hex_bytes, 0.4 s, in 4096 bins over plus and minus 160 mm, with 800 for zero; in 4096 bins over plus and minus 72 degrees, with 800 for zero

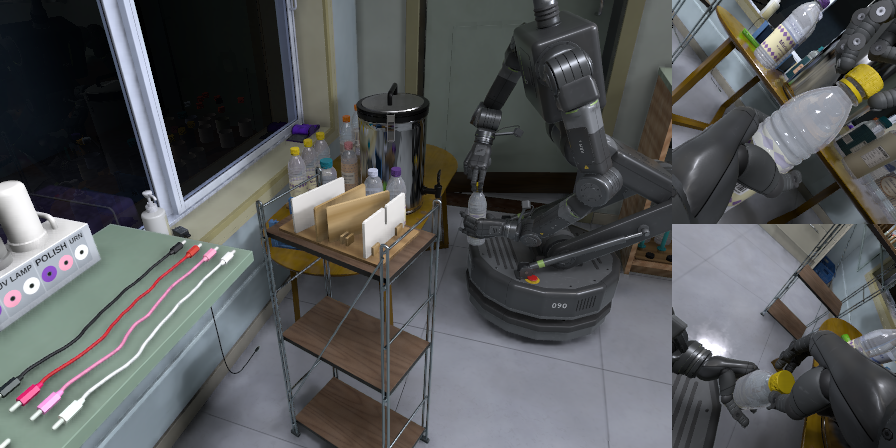R 440 731 1446, -1 100 1, -48 1 -88, 31, tips 15 25 124, 24 69 126, 6 72 125, -10 43 56, -22 42 51. L 423 859 1480, -45 2 89, 89 2 45, 25, tips 16 -20 125, 23 -73 127, 6 -47 117, -12 -52 117, -28 -89 109. Base. Camera 1278, -3 51 86, 100 6 0

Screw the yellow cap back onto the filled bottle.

7F47FA7FA7FE7FF2C8A648007F17FA80180F8008007EC7FA80080080080080080080387F7F864B80B80DE3D800800800800800800800800800800800800800800800800800800
